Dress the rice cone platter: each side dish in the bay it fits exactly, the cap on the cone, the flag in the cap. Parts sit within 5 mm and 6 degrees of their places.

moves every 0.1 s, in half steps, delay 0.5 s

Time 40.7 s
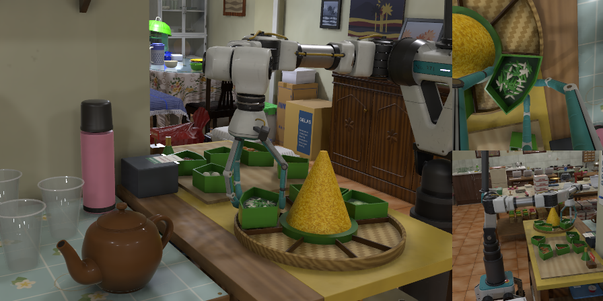C515 R513603530496600500402496519070t500417697i519509700m481508700e526531618

hold
hold
R504498501
hold
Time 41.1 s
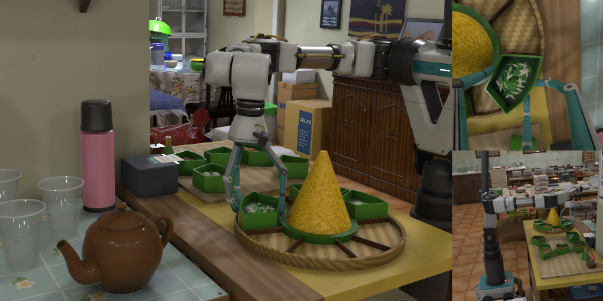C515 R513606530496600500402496519070t500417697i519509700m481508700e526532618

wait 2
Rt500492500i513507500m487507500
Rt500494501i513508500m487508500
Ri514508500m486508500
R502500501t500494500i510507500m490507500
Rt500496501i502502500m498503500
Rt500499501i498501500m502501500
Rt500503501
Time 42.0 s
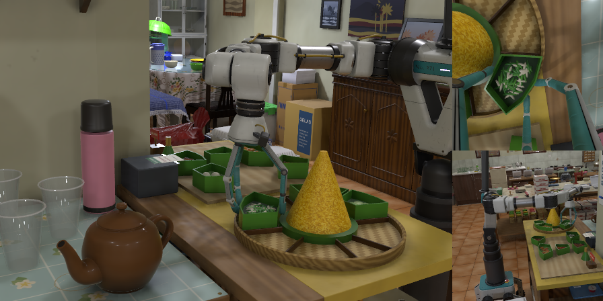C515 R513606530497600500402497519078t500414698i523511699m477510700e526532619

Rt500504501
Rt500502501
Rm501500500
hold
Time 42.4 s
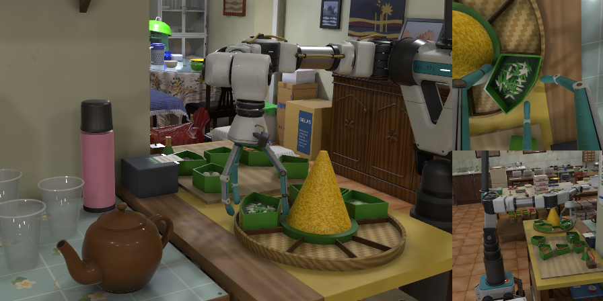C515 R513606530497600500402497519101t500407699i534518699m466519700e526532619

hold
R503478500
R502460501
R499440509500496500500
R494432522503492500500
R480434545504484498500
R467442570507476498500
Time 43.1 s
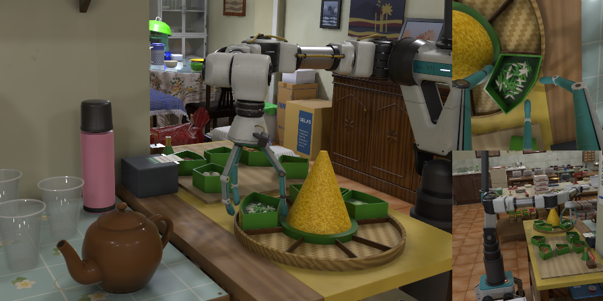C515 R513606530497600500402497519095t500410700i531518699m469518700e526532619

R451456601511460498500
R441470622514446498500e482478583
R434482638518434499500
R432490641518430499500
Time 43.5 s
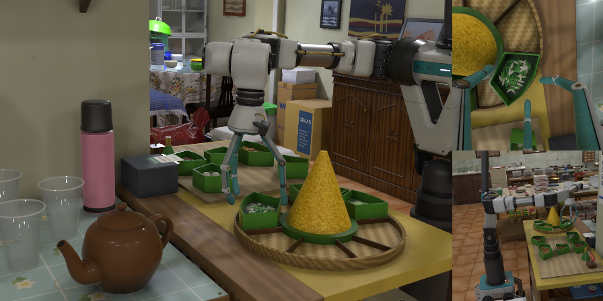C515 R513599531497600500402497517095t500410700i531518699m469518700e526529620

R437498635517434500500
R443504622516444502500
R455512603513456502500
R462518583510468503500
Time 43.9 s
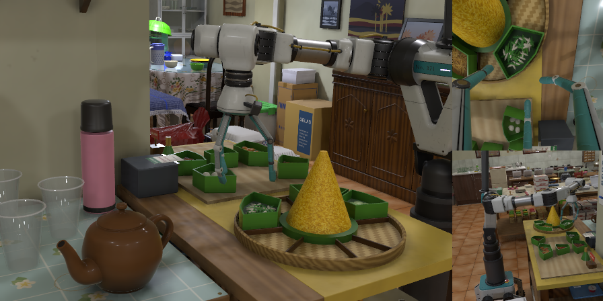C515 R506592545497600504400497499095t500410700i531518699m469518700e523525630

R475522558506480502500
R485524538504488501500
R494518518
hold
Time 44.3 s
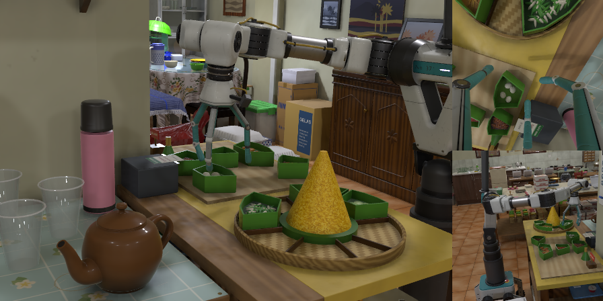C515 R495591567494599512407499463095t500410700i531518699m469518700e521523645

R502502501
hold
hold
R502508501
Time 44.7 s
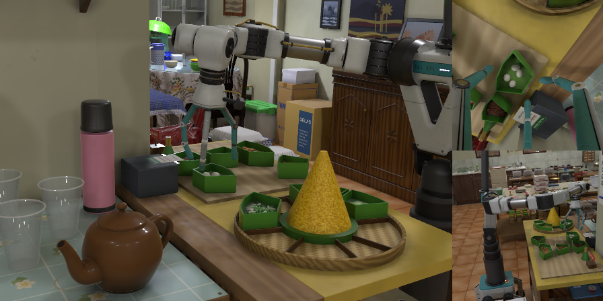C515 R489595578491599515413500450095t500410700i531518699m469518700e521524653

R500520503
R500534507
R500540507
R500538507
R501532506
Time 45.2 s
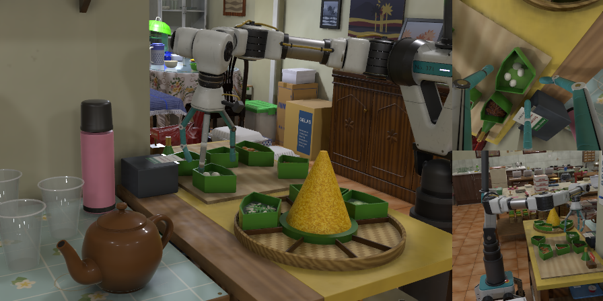C515 R489596579491598515414500449095t500410700i531518699m469518700e521525654

R500520503497498500500
R502510501
hold
R503500500500500500500
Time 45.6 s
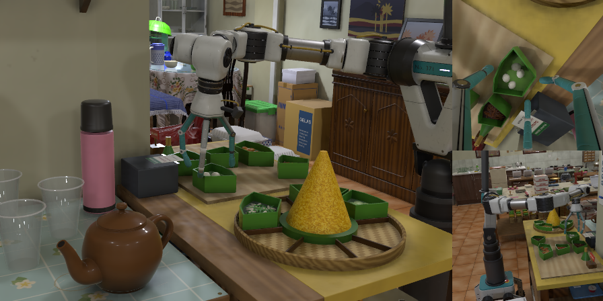C515 R488601580491598515414500449095t500410700i531518699m469518700e520527655

R503498500
hold
Rt500506500i490494500m510494500
Rt500508500i488493500m512493500
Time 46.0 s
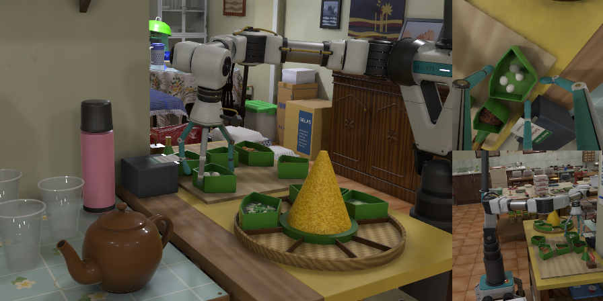C515 R488605581491599515414500449095t500410700i531518699m469518700e520529656

Rt500508500
Rt500509500
Rt500511500i496497500m503497499
Ri495495499m504496498
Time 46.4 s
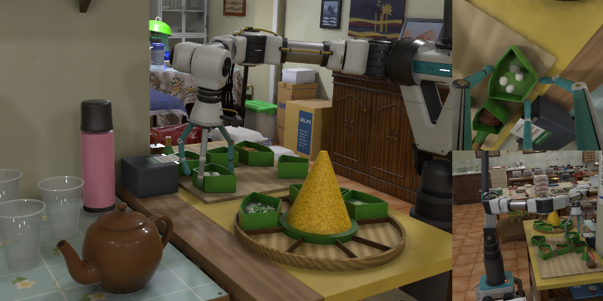C515 R488605581491599514414500449095t500410700i531518699m469518700e520529656

Ri493492499m505493498
Rt500508501i493490497m506491497
Ri492488496m507489497
Ri493486496m508488497
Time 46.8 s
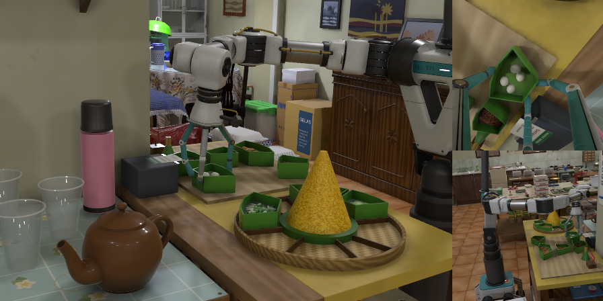C515 R488605581491599515414500449074t500418700i521513700m479513700e520529656

hold
hold
hold
R503480500
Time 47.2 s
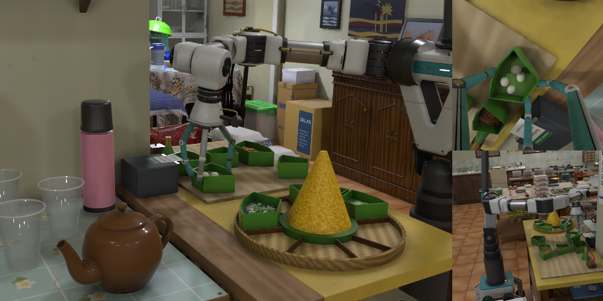C515 R488605581491599514414500449072t500419698i519513700m480513700e520529656

R503462500
R505436496500502500500
R509418491500504500500
R517406473500512500500
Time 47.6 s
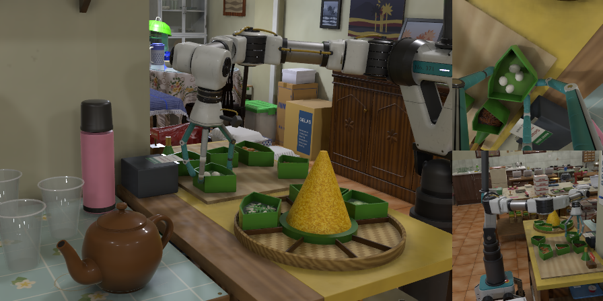C515 R488605581491599514414500449071t500416698i520509700m481509699e520529656

R527406453500522500500
R542412425502538501500
R557424398502554501500
R569436377502574501500e518470370
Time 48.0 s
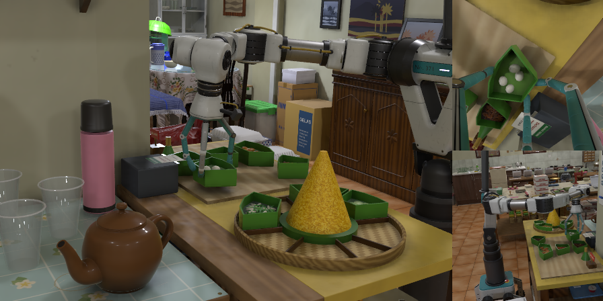C515 R488600581491599514414500449071t500416698i520509700m481509699e520527656

R576450365500588500500e525478360
R580458360500600500500e534486359
R579466357499608502500e541494359
R580468360500614503500e550494360
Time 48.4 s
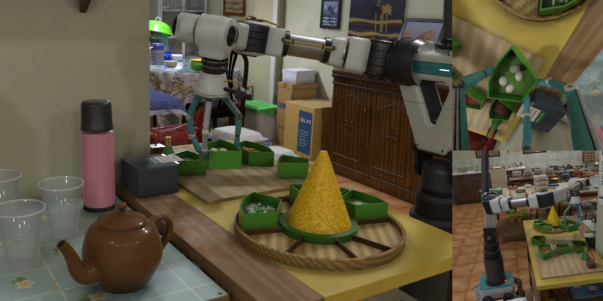C515 R492586573493599515408500461071t500416698i520509700m481509699e521521650

R580472363500616503500
R583474365500616503500
R584478368499616502500
R588482369499614502500
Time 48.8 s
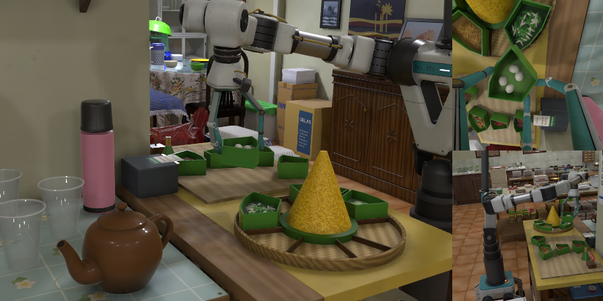C515 R504578552501599517400500508071t500416698i520509700m481509699e524517629

R593486372500610500500
R596494385500598500500
R597506400500586500500
R596524426499572502500
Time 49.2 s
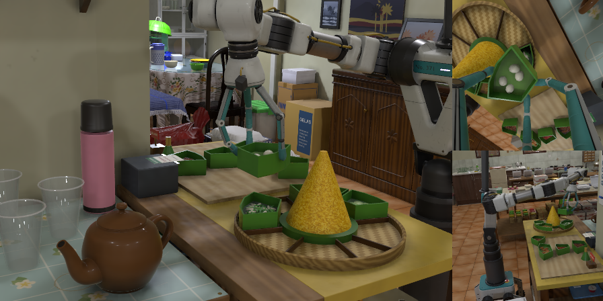C515 R516574530510598514424498565071t500416698i520509700m481509699e533516607

R592540448499558502500
R584560467500544500500
R571572480500534500500
R554576487498522499500
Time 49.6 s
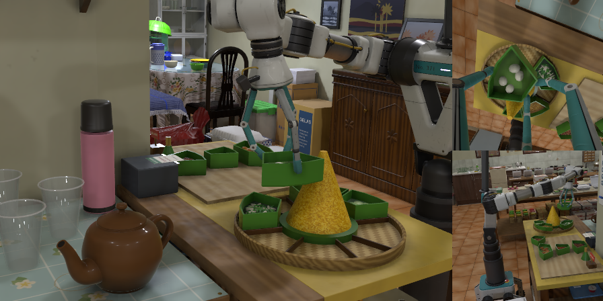C515 R531573510516598507472498596071t500416698i520509700m481509699e543517591

R535570493498514499500
R520554497
R510540500
R507524500
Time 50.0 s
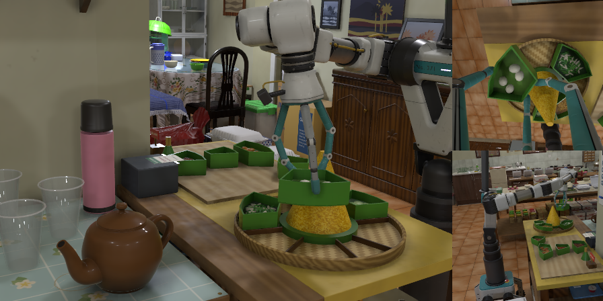C515 R545580501517599502503497600071t500416698i520509700m481509699e546520588

hold
R503502500
hold
hold
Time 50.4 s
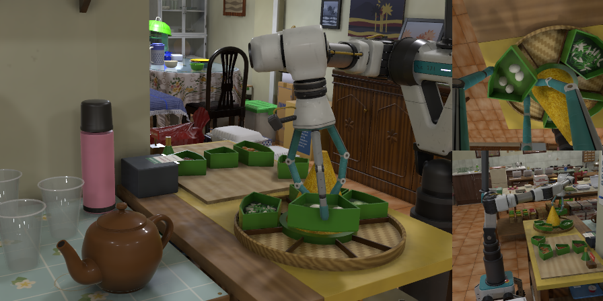C515 R550591500517599500511498599071t500416698i520509700m481509699e544526589

R503504500
R504514501499500502500
R504524501
R503532502
R502536501
R503538500
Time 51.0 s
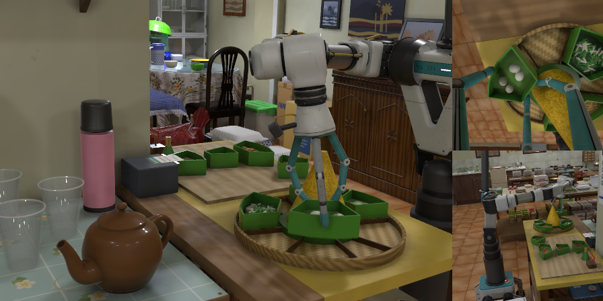C515 R550593500517598500511498599071t500416698i520509700m481509699e543528589

R503534500
R503530500
R503524500
R503520500
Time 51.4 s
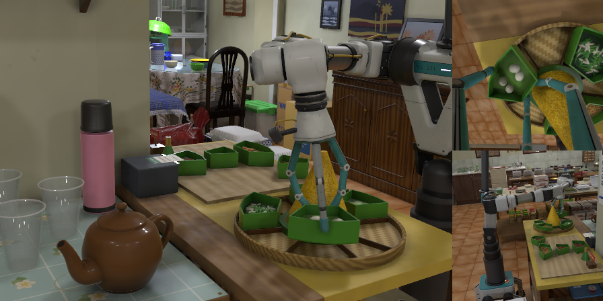C515 R550597500517599500512498599071t500416698i520509700m481509699e543530589

R503514500
R504508501
hold
hold
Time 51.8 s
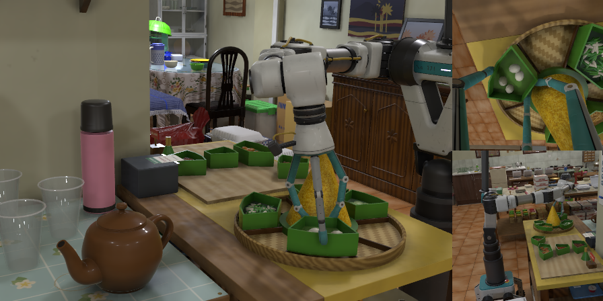C515 R550603500517599500511498599071t500416698i520509700m481509699e543533589

hold
Rt500492500i513507500m487507500
Rt500494501i513508500m487508500
Ri513508500m487508500
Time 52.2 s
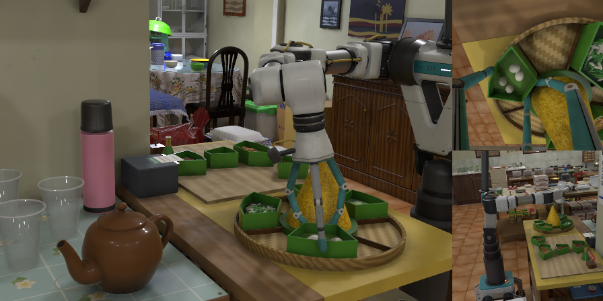C515 R550606500517599500511498599071t500416698i520509700m481509699e543535589

R503500500502500501500t500493500i509507500m491506500
Rt500497500i502502500m498502500
Rt500500501i498500500m501501500
Rt500504501i496499500m503499500
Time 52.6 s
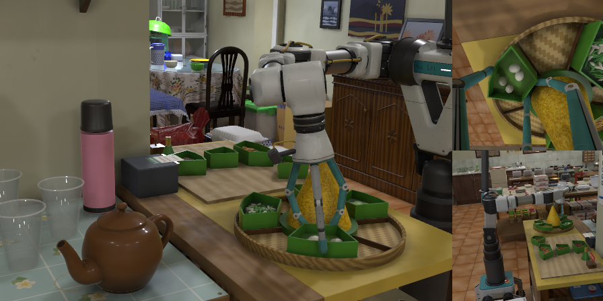C515 R550606500517599500511498599080t500413698i524511699m477511699e543535590

Rt500503501
hold
Rt500501500m501500500
hold
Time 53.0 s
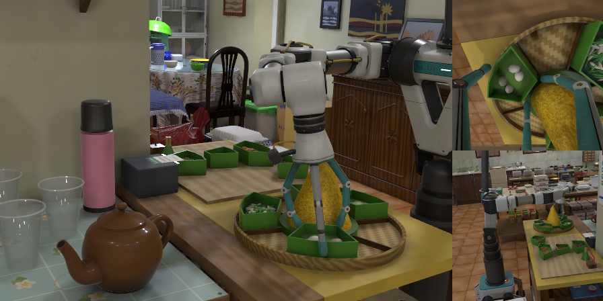C515 R550606500517599500512498599102t500406698i535519699m466518699e543535589

hold
R503482500
R502464501
R498436503500502500500
R489416509
R468404521500506503500
R444400536499508504500
R427412556501514506500
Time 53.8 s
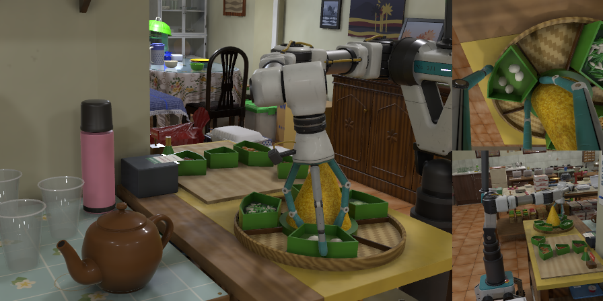C515 R550606500516599501511497599095t500410699i532518699m469518699e543535589

R417430573501516506500
R415452596502522507500
R415470616501524508500
R418482636503530510500
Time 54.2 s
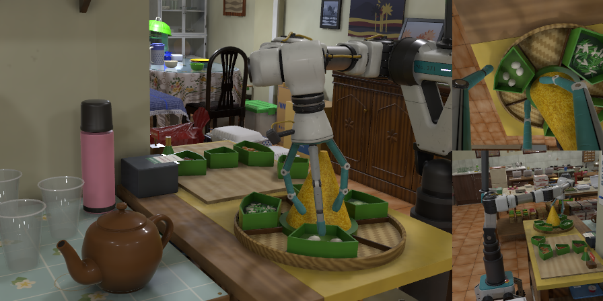C515 R548595501516599500513498599095t500410699i532518699m469518699e542529590

R422492648503532512500
R427500655505536514500
R433504657506536512500
R436508656508538513500
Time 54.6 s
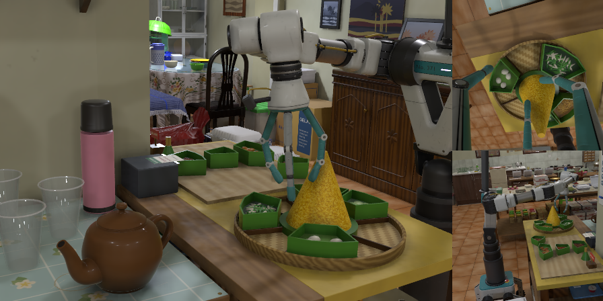C515 R536583511513599499521498598095t500410699i531518699m469518699e536522600

R438510657509538511500e480494639
R439512659509540511500
R439514659509538511500
R442514658509538511500
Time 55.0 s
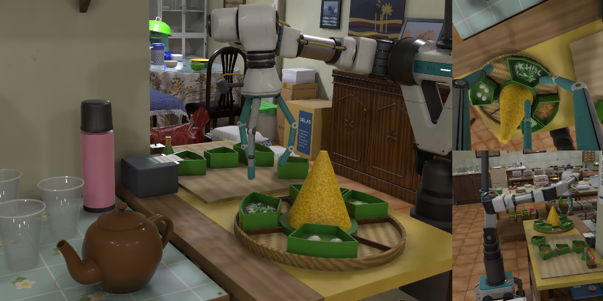C515 R522581533507600498537499593095t500410699i531518699m469518699e526520623

R442514658510538510500
R442516658510536510500
R442516658511534508500
R443518654511532508500e524508606
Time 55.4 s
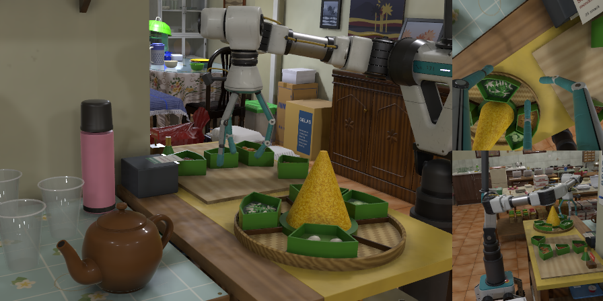C515 R511583558500600501556500583095t500410699i531518699m469518699e521519646

R444518645510528507500
R452520631508524506500
R456522614506518505500
R466526591505514504500
